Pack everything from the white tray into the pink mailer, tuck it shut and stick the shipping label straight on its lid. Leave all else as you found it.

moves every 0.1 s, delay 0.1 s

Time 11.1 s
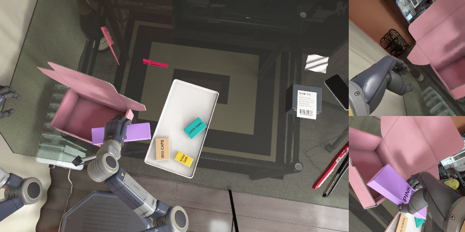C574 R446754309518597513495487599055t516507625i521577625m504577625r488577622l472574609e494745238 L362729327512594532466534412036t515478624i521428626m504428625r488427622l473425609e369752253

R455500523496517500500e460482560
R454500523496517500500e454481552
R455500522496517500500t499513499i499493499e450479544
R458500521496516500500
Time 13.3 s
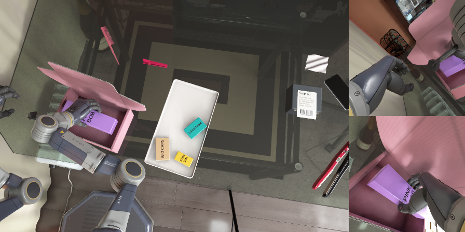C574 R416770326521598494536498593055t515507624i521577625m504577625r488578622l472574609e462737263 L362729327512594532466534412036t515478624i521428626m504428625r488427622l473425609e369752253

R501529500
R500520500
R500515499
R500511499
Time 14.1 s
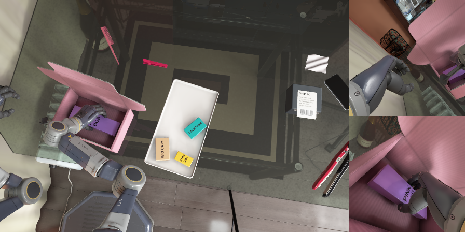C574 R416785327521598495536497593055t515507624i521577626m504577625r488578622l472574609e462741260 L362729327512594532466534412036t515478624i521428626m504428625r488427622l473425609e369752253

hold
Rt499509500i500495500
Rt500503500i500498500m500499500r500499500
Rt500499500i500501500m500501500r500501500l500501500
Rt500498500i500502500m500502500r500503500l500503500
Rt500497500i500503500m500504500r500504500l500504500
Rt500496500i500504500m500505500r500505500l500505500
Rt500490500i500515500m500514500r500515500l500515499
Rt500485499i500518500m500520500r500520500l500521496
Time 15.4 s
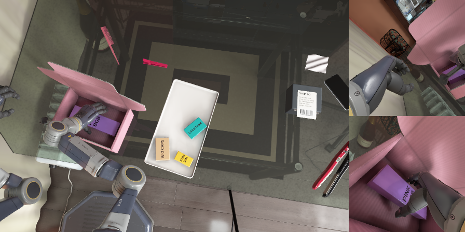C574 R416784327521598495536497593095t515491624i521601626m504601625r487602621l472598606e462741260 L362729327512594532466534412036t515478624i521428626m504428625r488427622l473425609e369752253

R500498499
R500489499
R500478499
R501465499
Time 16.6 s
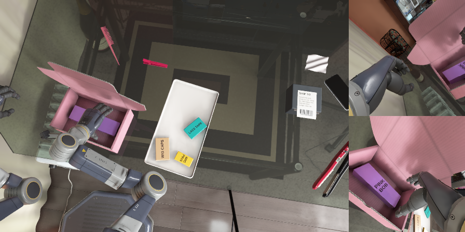C574 R434756312517598508513490599095t515492624i521601626m504601625r487602621l472602604e486745246 L362729327512594532466534412036t515478624i521428626m504428625r488427622l473425609e369752253

R538500470504485502500e505536422
R541500475503485502500e484535419
R546499480502485502500e465528429
R550499487502485501500e471516453
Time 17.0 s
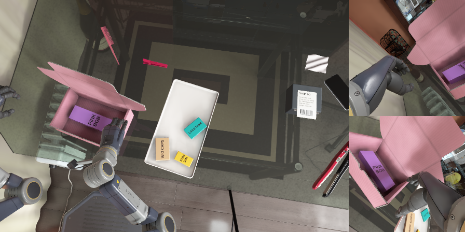C574 R451756300510598516490485598095t515491624i521601626m504601625r487602621l472602604e480759212 L362729327512594532466534412036t515478624i521428626m504428625r488427622l473425609e369752253

R553500494501485501500e499502477
R554501501498485501500
R554501508497486501500
R551500514496487500500
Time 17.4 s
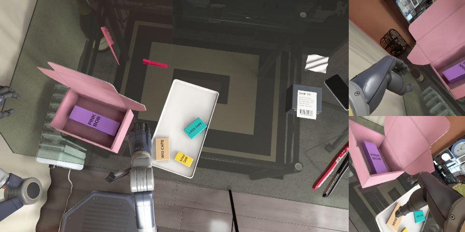C574 R474756299504598518469484594095t515492624i521601626m504601625r487602621l472602604e487757207 L362729327512594532466534412036t515478624i521428626m504428625r488427622l473425609e369752253

R549499518495487500500
R547498521495488500500
R547498522496489500500
R547499521495489500500
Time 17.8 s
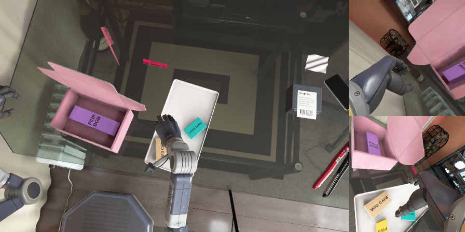C574 R496756307500599511451491587095t515492624i521601626m504601625r487602621l472602604e505744215 L362729327512594532466534412036t515478624i521428626m504428625r488427622l473425609e369752253

R548500521495489500500e527464529
R544508520496489500500e519467528
R538520517497491500500
R526532511498494500500
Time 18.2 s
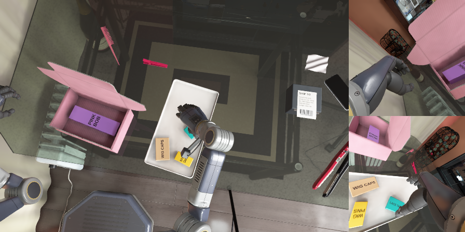C574 R516759316498600504437496578095t515492624i521601626m504601625r487602621l472602604e514730228 L362729327512594532466534412036t515478624i521428626m504428625r488427622l473425609e369752253

R512541504
R502539499
R499529498500500499500
R499516499
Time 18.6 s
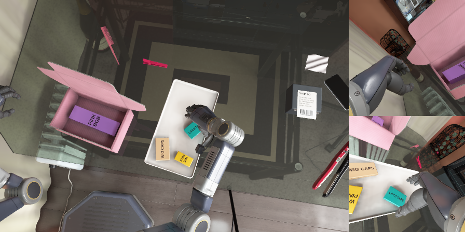C574 R521775318498600502434497575095t515492624i521601626m504601625r487602621l472602604e511733230 L362729327512594532466534412036t515478624i521428626m504428625r488427622l473425609e369752253

hold
hold
hold
hold
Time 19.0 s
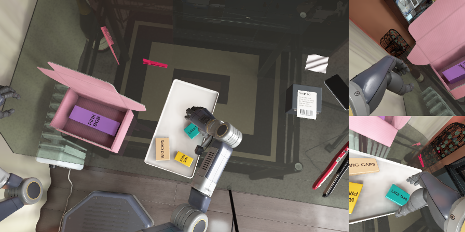C574 R522778318498600502434497575095t515492624i521601626m504601625r487602621l472602604e511733230 L362729327512594532466534412036t515478624i521428626m504428625r488427622l473425609e369752253

hold
hold
R498498499
R497498499
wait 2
R499501499t500501500i500502499m500499500r500498500l500502499
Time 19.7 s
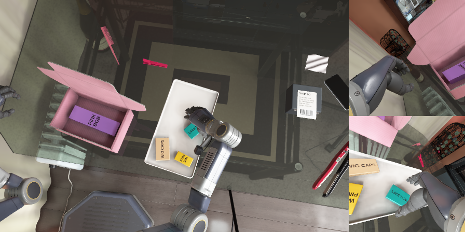C574 R521777318498600502434497575095t515492624i521601626m504601625r487602621l472602604e511733230 L362729327512594532466534412036t515478624i521428626m504428625r488427622l473425609e369752253

R499507499500501500500t500505500i500498500m500495500r500494500l500499501
R498514498i500498500
R498516498500501500500t500505500i500500499m500495500r500494500
R499516499500502500500t500505500m500495500r500494500l500498501e498503499
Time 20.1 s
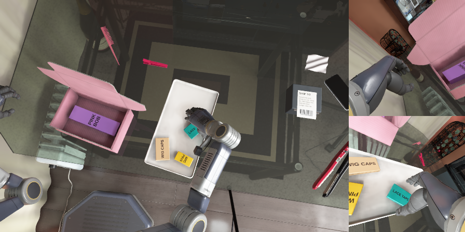C574 R521782318498600502435497576085t515496624i521596627m504597625r487597621l472601604e509735230 L362729327512594532466534412036t515478624i521428626m504428625r488427622l473425609e369752253

R499514499t500505500m500495500r500494500l500498501
R499511498t500505500i501508498m500495500r500494500
R498506499t499505500i501509498m500495500r500494500l500499501
Rt499505500m500495500r500494500l501498501
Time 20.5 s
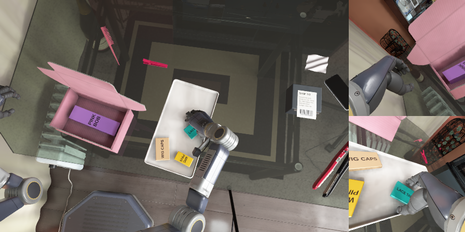C574 R521788318498600502436497577078t515502624i521599626m504591625r488589621l472599605e509736229 L362729327512594532466534412036t515478624i521428626m504428625r488427622l473425609e369752253

Ri500503499m500495500r500495500l501497501
Rt500506500m500495500r500495500l500496502
Rm500495500r500495500
Rt500506500m500495500r500495500l500496502
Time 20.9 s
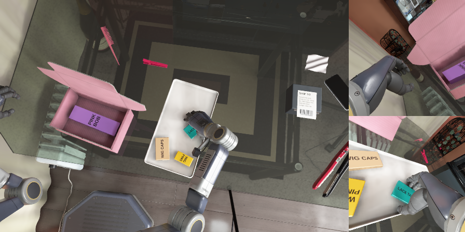C574 R521788318498600502436498577074t515504624i521602626m504585625r488583621l472595607e509736230 L362729327512594532466534412036t515478624i521428626m504428625r488427622l473425609e369752253

Rt500506500m500495500r500495500
Rm500495500r500500501l500496501
Rt500506500m500495500r500501500l500496501
Rt500506500m500501500l500494501
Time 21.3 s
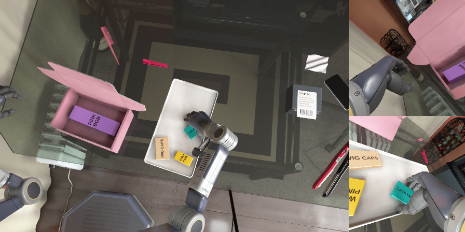C574 R521788318498600502436498577069t515507624i521602626m504579625r488580622l472590609e509736230 L362729327512594532466534412036t515478624i521428626m504428625r488427622l473425609e369752253

Rt500506500l500494500
Rt500506500l500495500
Rl500496500
Rt500506500l500495500
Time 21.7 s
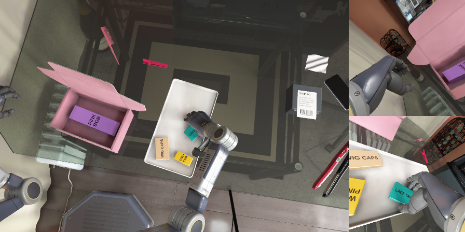C574 R521788318498600502436498577066t515510624i521602626m504581625r488581621l472583609e509736230 L362729327512594532466534412036t515478624i521428626m504428625r488427622l473425609e369752253

Rl500495500
Rt500505500l500496500
Rl500495500
Rt500500501r500504500l500497500
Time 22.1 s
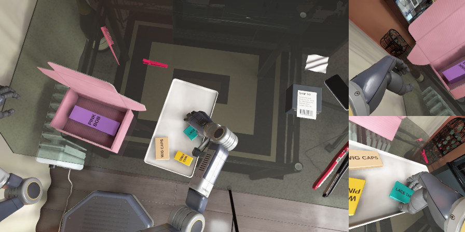C574 R521788318498600502436498577064t515512624i521602626m504581625r488581621l472577609e509736230 L362729327512594532466534412036t515478624i521428626m504428625r488427622l473425609e369752253

Rt501504500i500499500m500498500r500506500l500512500
Rt501509500i500497501m500497500
Rt501512499i500496501m500496499
Rr500500501
